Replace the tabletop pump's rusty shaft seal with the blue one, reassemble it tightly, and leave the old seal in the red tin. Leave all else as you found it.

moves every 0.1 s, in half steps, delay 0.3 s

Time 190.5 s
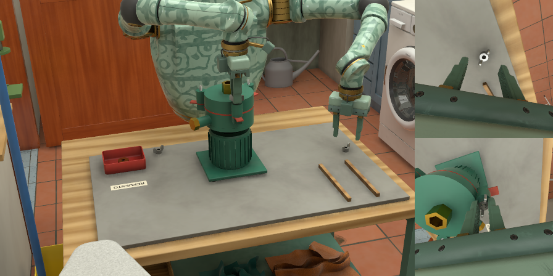C527 R514649596500600500495500400016e452594632 L598695630500600500590500457054e627615691

R503500497500620500500
R501500496500622500500
R501500496498624502500
R501500496498622502500
R501500496498622500500
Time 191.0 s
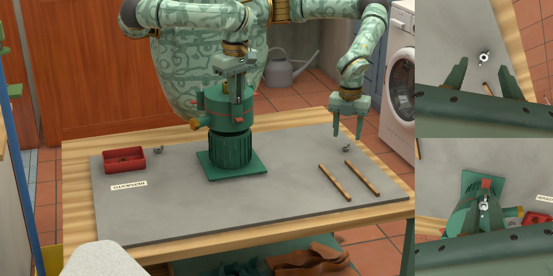C527 R514649597500600500413500450016e451596632 L598695630500600500590500457054e627615691

R501500496498622500500
R501500496500622500500
R499500496500622500500
R499500496500622502500
R498500498500622502500
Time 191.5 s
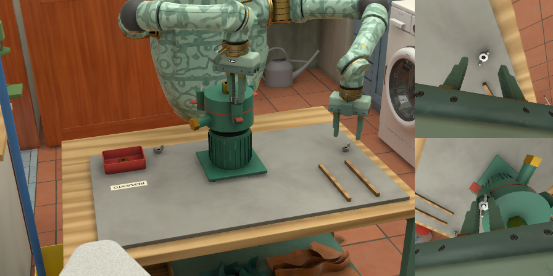C527 R515649597500600500424500565016e451598631 L598695630500600500590500457054e627615691

R498500498500622500500
R498500498500622500500
R498500498500618500500
R498500498500600500500e501520494
R498500500500576500500
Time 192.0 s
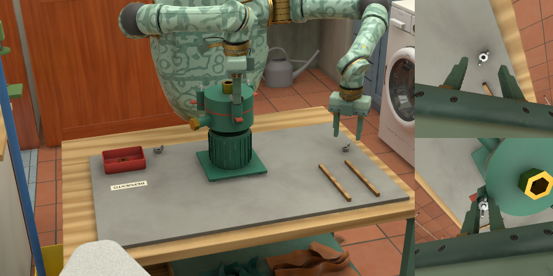C527 R515649596500600500525500597016e451601630 L598695630500600500590500457054e627615691

R498500500500544500500
hold
hold
R500500500500502500532
R500500500500494500500 L500500502
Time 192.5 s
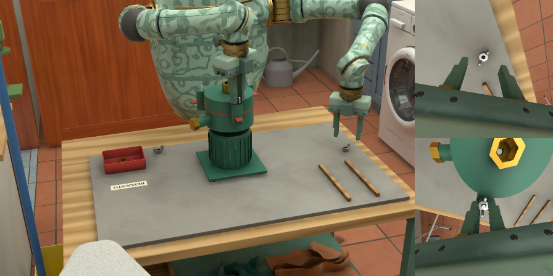C527 R515649596500600500573500568016e451604629 L598695630500600500590500457054e627615691

R500500500500450500500
R500498500500406500500
R500498502500386500500
R500498502498382500500
R500498502498380500500
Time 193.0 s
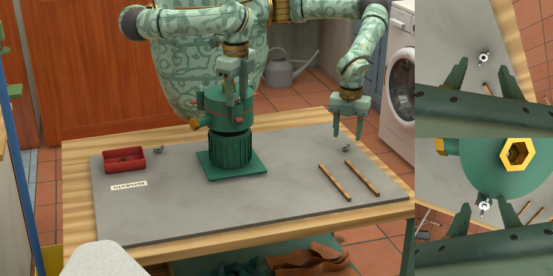C527 R515649596500600500545500589048e451602630 L598695630500600500590500457054e627615691

R498498502500380500500
R500498502500380500500
R500498500500380500500
R500498500500380500500
R500498502500380500500
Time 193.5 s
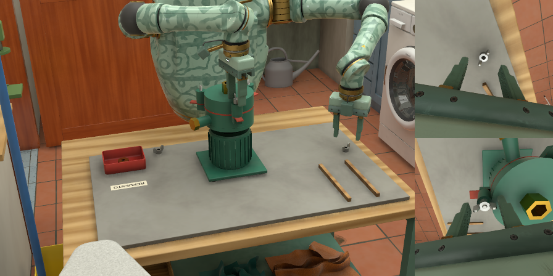C527 R515649596500600500440500580048e451599631 L598695630500600500590500457054e627615692

R500500502500382500500
R500500502500380500500
R500498500500380498500
R500498500500380498500
R498498502498382500500
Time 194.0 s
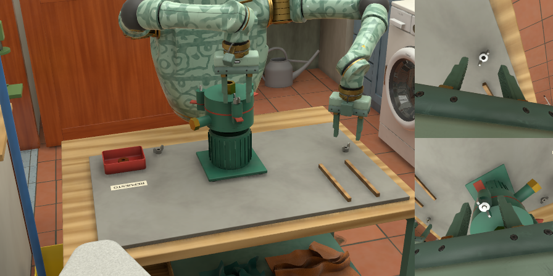C527 R515649596499600500400499493048e452597631 L598695630500600500590500457054e627615692

R500498502498380500500
R500498502500380500500
R500500502500382500500
R500498500500380500500
R500498500500380500500
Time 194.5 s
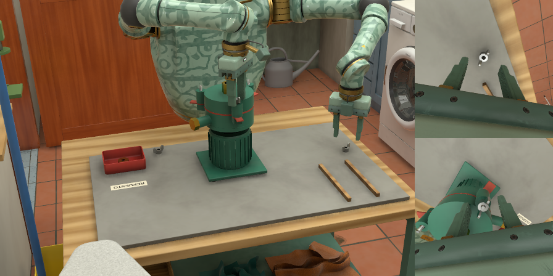C527 R515649596500600499463499407048e451595632 L598695630500600500590500457054e627615691

R500500502500380500500
R500500502500382500500
R498498502500380500500
R500498502500386500500
R500498500500416500500
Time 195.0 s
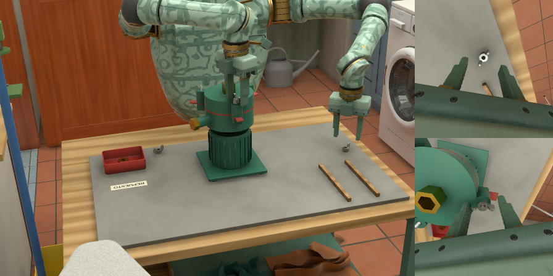C527 R515649596500600500575500434048e452593633 L598695630500600500590500457054e627615691

R500498500500448500460
R498498500500476500460
R498500502500492500463
hold
R500500500500508500500 L500504500500498500480
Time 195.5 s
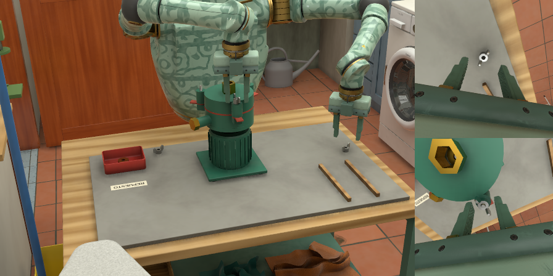C527 R514649596500600500600500495016e452593633 L598695630500600500590500457054e627615691

R500500500500548500500 L498528500500496500500
R500500500500590500500 L498552500500494500500
R500500500500610500500 L500550502
R502500500500612500500 L500530502500498500500
R502500500500612500500 L500514500
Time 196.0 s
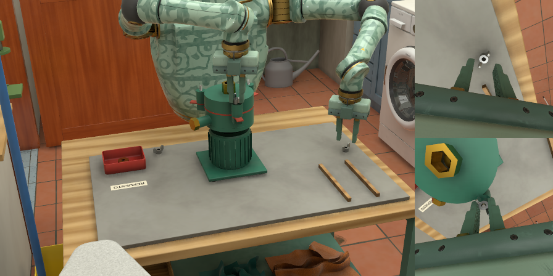C527 R514649596500600500593500463016e452593633 L598701630500600500591500460034e626617690

R502500500500612500500 L500508500500500500466
R502500500500612500500
R502500498500612500500
R502500498500614500500
R503500497500612500500
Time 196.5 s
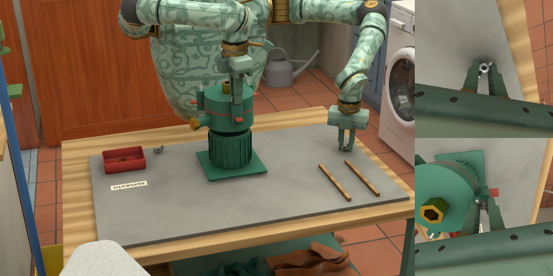C527 R514649596500600500515500401016e452594632 L598706630500600500592500460016e625620689

R503500497498612500500e499512494
R503500497498614500500
R503500497498612500500 L500500498
R503500495498614500500
R501500494498614500500
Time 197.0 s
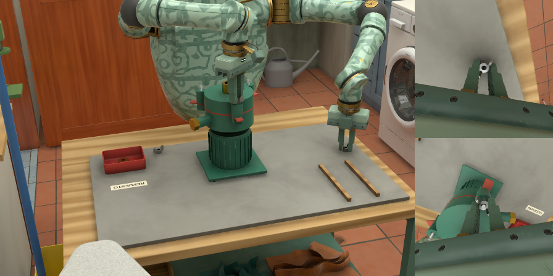C527 R514649597500600500422500438016e451596632 L598706630500600500592500460016e626620689

R501500494498612500500
R501500494500612502500
R499500496500608502500
R501500496498578500500
R500500498498544500500
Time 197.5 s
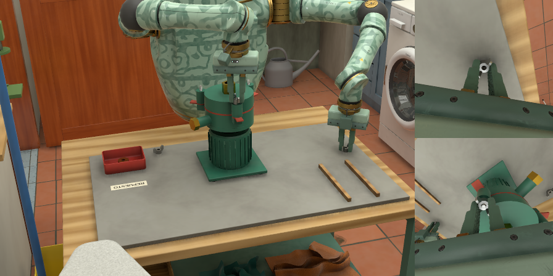C527 R515649597500600500407499536016e452597631 L598706630500600500592500460016e625620689

R500500498498522500500
hold
hold
hold
hold
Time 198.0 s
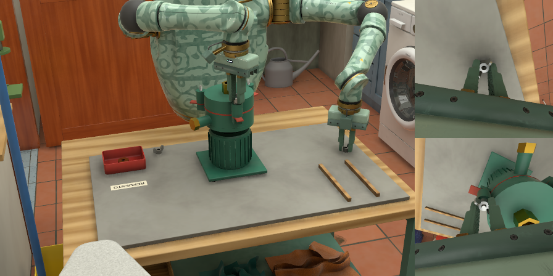C527 R515649596500600500426500567017e451598631 L598706630500600500592500460016e625620689

L502500500
L502502500
hold
hold
R500500498500504500537
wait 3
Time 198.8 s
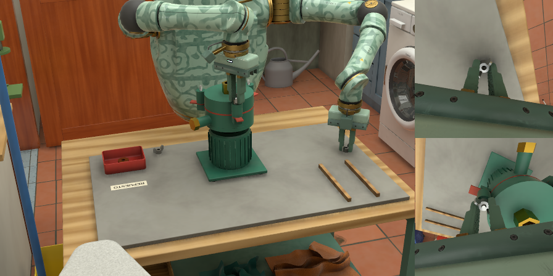C527 R514649596500600500427500568021e451598631 L598706630500600500592500460016e625620689

R500476500 L491482502500492500500
R500434500 L473446502500480500500
R480420518500504500500 L449414501500468500500e490442492
R443442547500510500500 L428402503500458500500
R410476564500516500500 L416402502500454498500
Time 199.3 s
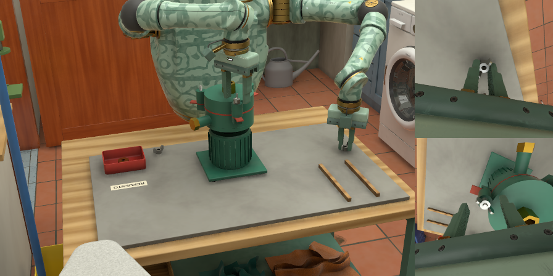C527 R515646596500600500428500569054e451597631 L597703630500600500593500464016e626619689

R398502574500518500500 L410402501502452498500
R397522578502518500500 L407406502502452500500
R401536577502516502500 L409408503500452500500
R402550573502516502500 L407410502500452500500
R407560570502518500500 L408410500502452500500
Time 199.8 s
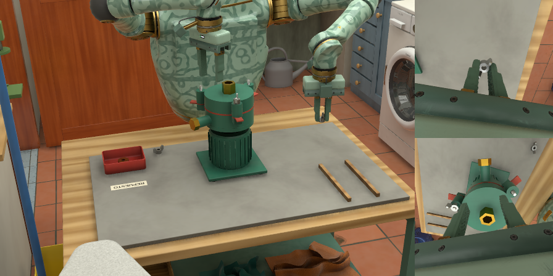C527 R493638611501600499438501578054e425592635 L574675630500600500600500508016e617598684

R412570567502518500500 L406412500502452502500
R418580564504518501500 L405412502500452502500e429440489
R428592556502518500500 L403414501500452500500e426448490
R438602548502518500500 L402416501500452500500e425460488
R451610538502516500500 L407428502500462500500e434478484
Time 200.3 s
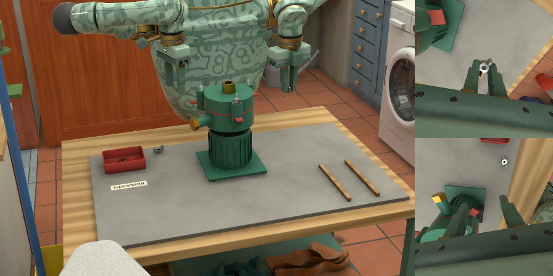C527 R471652627500600499449501586054e403601641 L551653630500600500588500547016e602582680

R463616529502516500500 L420448501500478500500e442486485
R477608520500514500500 L447476501500490502500e457492489
R487594512500508500500 L475502501e483502492
R495568505500504500500 L496512501
R500544502 L502510500
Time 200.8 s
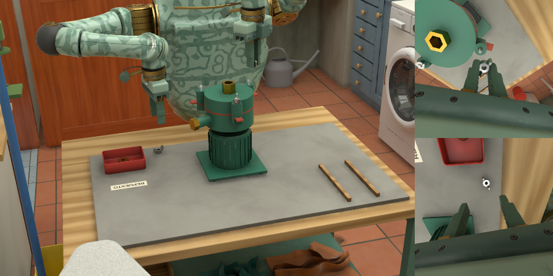C527 R457684638500600500465500594054e387619650 L527635630500600500568500573016e581572676

R500520502
R500506502
R500500500
hold
hold
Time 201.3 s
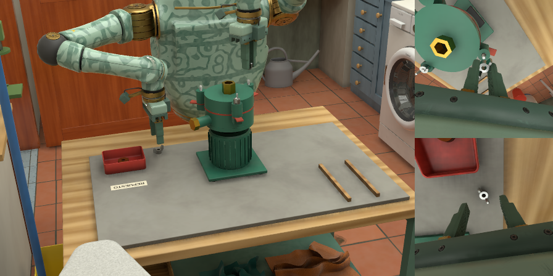C527 R456695639500600500466500594054e387624650 L526637630500600500568500573016e582573675

L500516500
L500530500
L500532500
L500524500
L500520502
L502518502
